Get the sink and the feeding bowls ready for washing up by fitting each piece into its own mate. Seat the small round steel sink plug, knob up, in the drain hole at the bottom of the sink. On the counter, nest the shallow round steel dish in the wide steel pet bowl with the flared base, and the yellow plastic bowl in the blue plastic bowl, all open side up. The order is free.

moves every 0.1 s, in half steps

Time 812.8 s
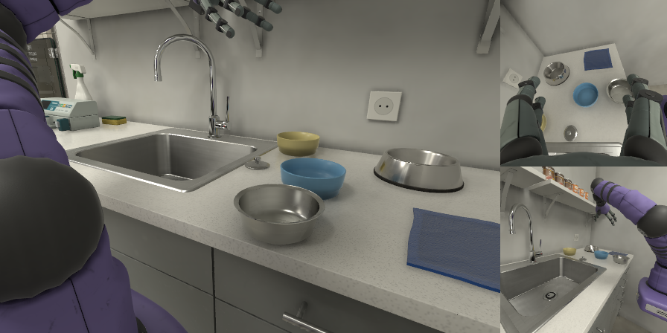C518 R503475390577555468452519415126t518426647i518574647m482574647r482426647e402485363

hold
R500506500
R500520500e500518500
R500534500e500536500
R500542500e500544500
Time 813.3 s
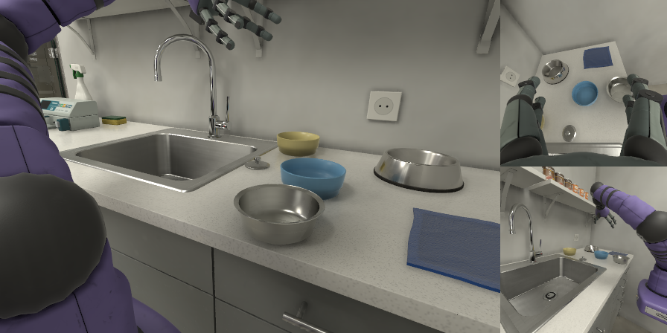C518 R503481390577555468452519415126t518426647i518574647m482574647r482426647e402490363

R500544500e500544500
R500538500e502540500
R500522500e502528500
R500506498
hold
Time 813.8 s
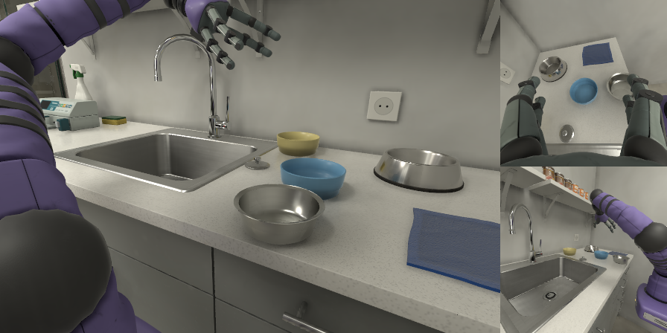C518 R503487390577555468452519415126t518426647i518574647m482574647r482426647e402498363

hold
hold
hold
Re502512509
Re508536529
Re515554543
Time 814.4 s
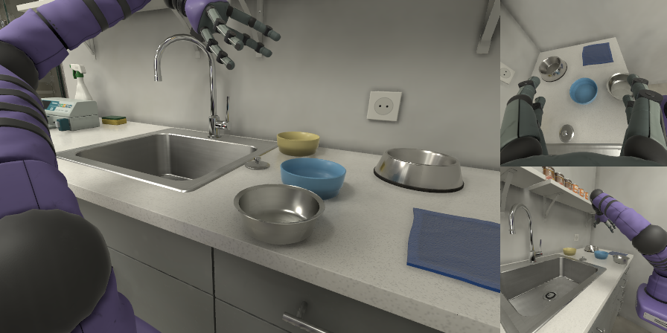C518 R503487389577555468452519415126t518426647i518574647m482574647r482426647e403501366

Re523558549
Re530558548
Re536556546
R499504496498498501500t500503500i500497500m500497500r500503500e536552539
R492518482487488509500t500509500i500491500m500491500r500509500e510538519
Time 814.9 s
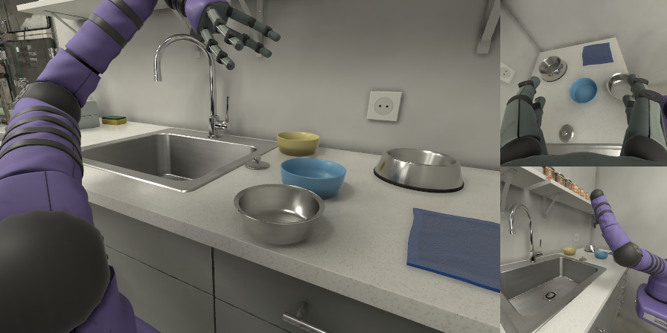C518 R503488389577555469452518414126t518427647i518573647m482573647r482427647e411517378

R486532466475476517500t500512500i500488500m500488500r500512500e470520489
R480536456468468521500t500510500i500489500m500489500r500511500e448506469
R480538456464464522500t500508500i500489500m500489500r500511500e442496459
R483538461464462522500t500506500i500489500m500489500r500511500
R483536461464462522500t500505500i500489500m500489500r500511500
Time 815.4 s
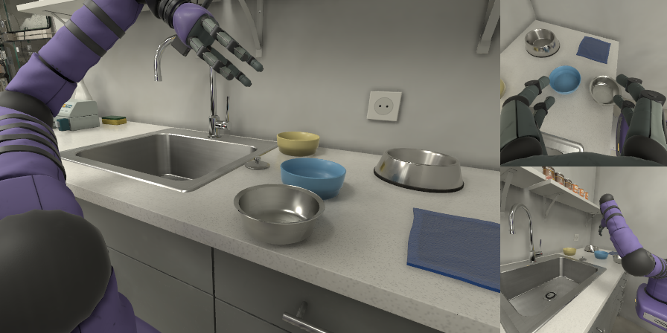C518 R498498379575561475480484403098t518442647i518556647m482556647r482444647e399519370

R484534463464462522500t500506500i500489500m500489500r500511500
R484534465464462522500t500507500i500489500m500489500r500511500
R484532465464460520500t500508500i500489500m500489500r500511500
R484532463464460520500t500508500i500489500m500489500r500511500
R486532464467460519500t500509500i500488500m500488500r500512500e466472443
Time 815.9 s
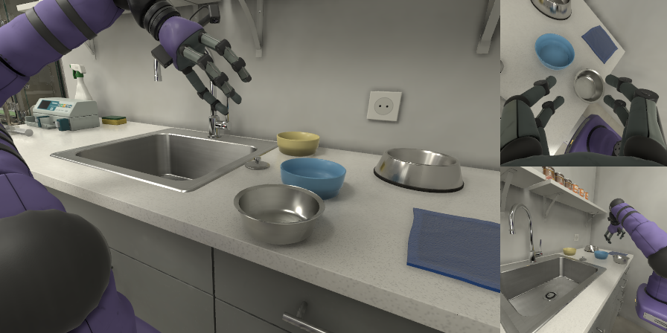C518 R493507369570568480522452415071t518453647i518539647m482539647r482461647e387512355

R486532466467458519500t500509500i500488500m500488500r500512500e469472441
R486534466467456519500t500508500i500487500m500487500r500513500e472468436
R488536466467456517500t500511500i500493500m500493500r500507500
R488538464469458517500t500512499i500494499m500494499r500506499
R488542462469456517500t500513500i500496500m500496500r500504500
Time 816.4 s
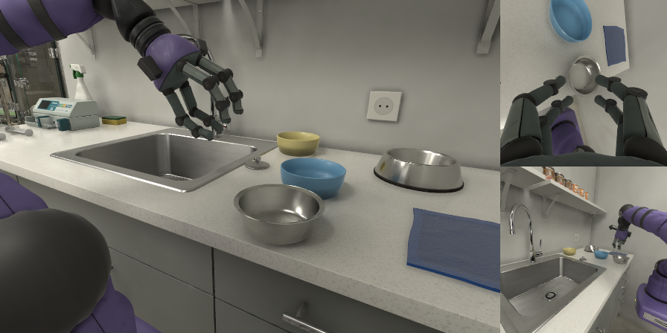C518 R489517360565575485560438450041t518468647i518525647m482525647r482475647e379503337

R493548461470456515500t500503499i500494498m500494498r500506498
R496550464472458514500t500510497i500481494m500481494r500519494
R505550472479472509500t500504500i500499500m500499500r500501500
R509544480488486505500t500508498i500493498m500493498r500507498e499492485
R506526491t500500502i500509503m500509503r500491503e500500498
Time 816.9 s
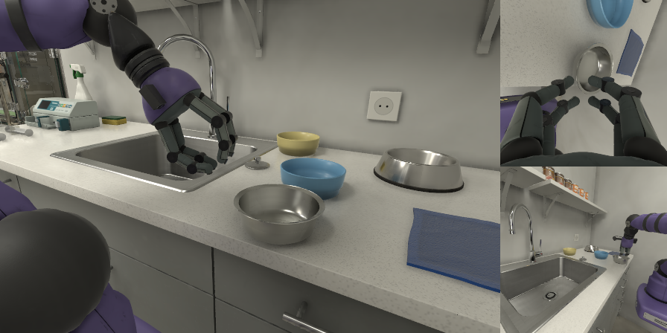C518 R489530352561578488577438484020t518479645i518515644m482515644r482485644e378496323

Rt500499501
R500500500
hold
R502504499
R511518496
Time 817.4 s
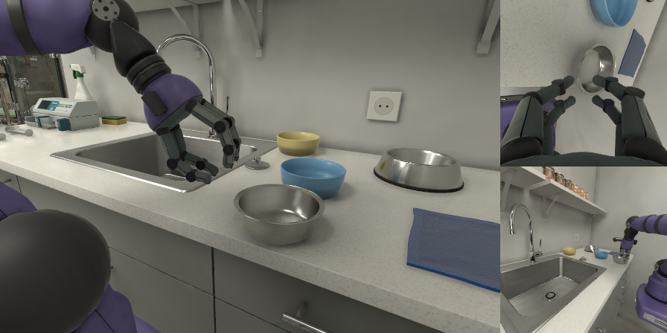C518 R490532351561579488577438485027t518478647i518521647m482521647r482479647e378496323

R519534496
R526542496
R526544496
R524538495
R517528498
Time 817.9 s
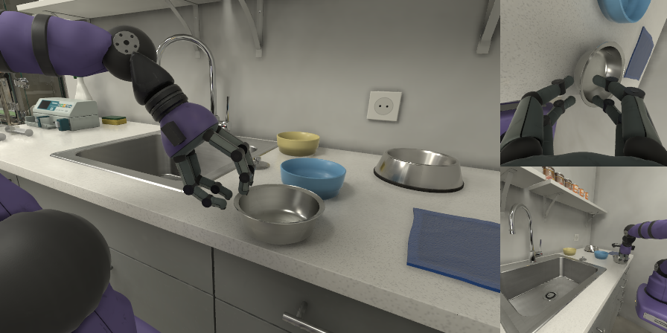C518 R495542350560579488577438485027t518478647i518522647m482522647r482478647e381493327

R509514498
hold
hold
Ri500499500m500499500
Rt500505500i500495500m500495500r500505500
hold
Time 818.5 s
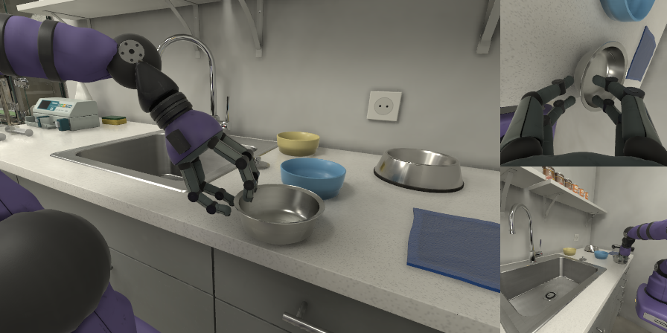C518 R497545350560579488577438485026t518479647i518521647m482521647r482479647e381492328

Rt500505500i500495500m500495500r500505500
Rt500505500i500495500m500495500r500505500
Rt500505500i500495500m500495500r500505500
Rt500505500i500495500m500495500r500505500
Rt500505500i500495500m500495500r500505500
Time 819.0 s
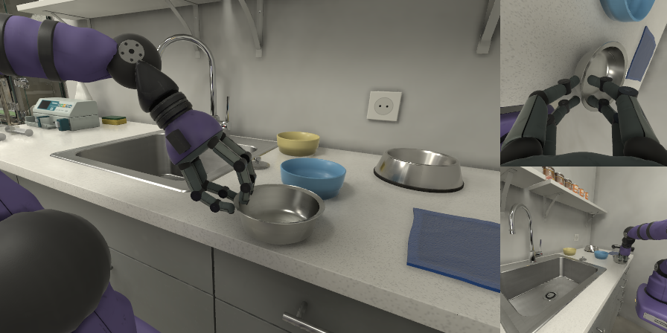C518 R497545350560579488577438485010t518488647i518513647m482513647r482487647e381492328

Rt500505500i500495500m500495500r500505500
Rt500505500i500495500m500495500r500505500
Rt500505500i500495500m500499500r500505500
R500484500t500501500i500499500m500498500r500503500e498502501
R500462500t500507496i500489495m500488495r500510495e500498498
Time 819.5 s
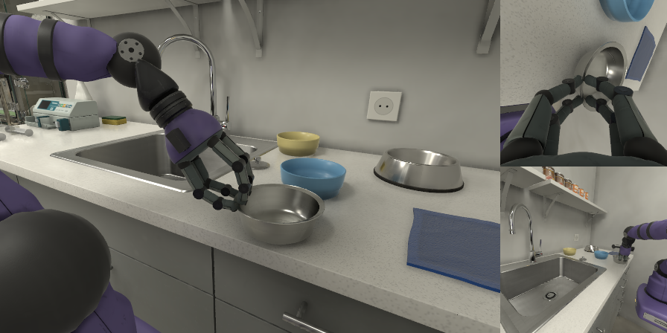C518 R497543350561579488577438485001t518492647i518509648m482510647r482492647e381493328

R505436503500496500500t500513493i500480489m500479489r500518490e508486494
R515416508500494500500t500517490i500474485m500474485r500523486e518472494
R535420517500490500500t500515492i500475486m500477487e534452502
R559438528500484500500t500514493i500478488m500480490r500521488e555436509
R577462539500478500500t500515492i500476487m500478488r500523487e571428513
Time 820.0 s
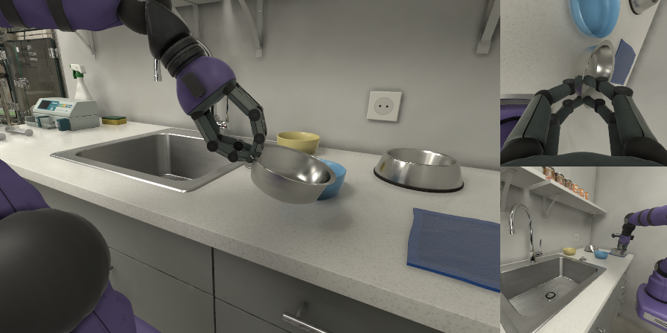C518 R504525354561579494579439492000t519494646i518508646m482507646r482493646e389482328

R586482543500476500500
R590494544500476498500
R590500546500474498500
R590500546500472500500
R590500546502470500500
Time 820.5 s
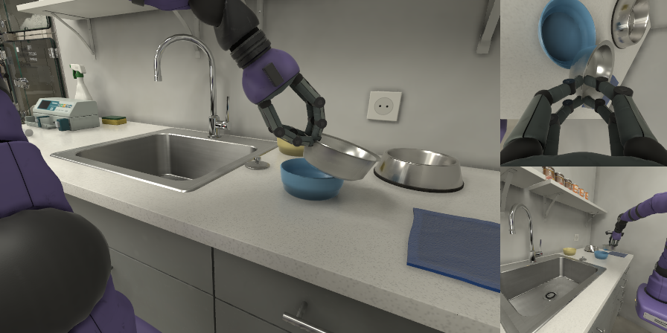C518 R529523366560580507579440511000t519494646i518508646m482507646r482493646e415463329

R590500546502470499500
R590500546500472498500e616462487
R580500542500476500500e610474489
R568500535500478500500e597480482
R557498530500480498500
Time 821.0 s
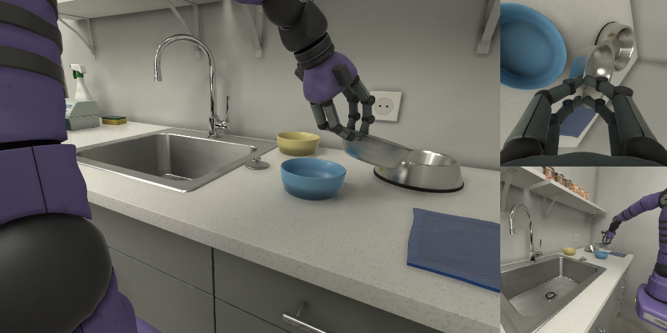C518 R552523378556580521574440530000t519494646i518508646m482507646r482493646e446453325

R555498529502482499500e562498509
R558498532502484499500e551510535
R562500533500484500500e548518550
R568500535500482500500e554524558
R579500539502480500500e564532567
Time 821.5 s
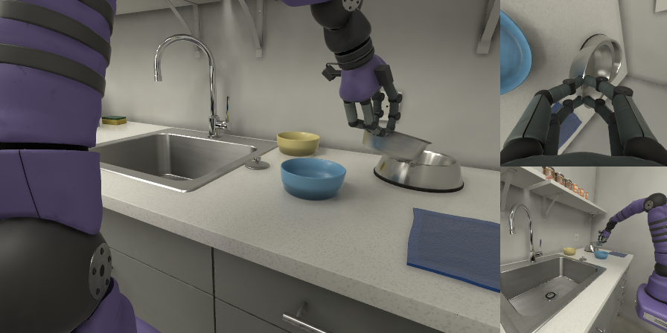C518 R568522387552580530569440541000t519494646i518508646m482507646r482493646e461456335

R586502543502482500500e570546578
R588504544500488498500e568560586
R574510536e555566581
R552518525e536564572
R529516515e518548554
